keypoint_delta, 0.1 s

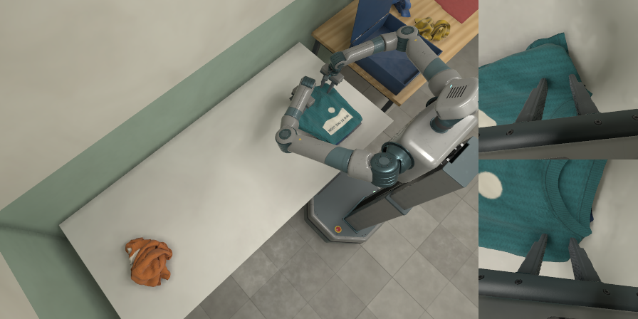R 512 1559 1033, 0 100 0, -67 0 74, 43. L 341 1560 886, 0 100 0, -67 1 74, 43. Base. Camera 2425, -1 94 35, 100 1 0

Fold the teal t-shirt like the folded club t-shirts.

R500502500500501500500501500 L500503500500500499500500499 B500500500
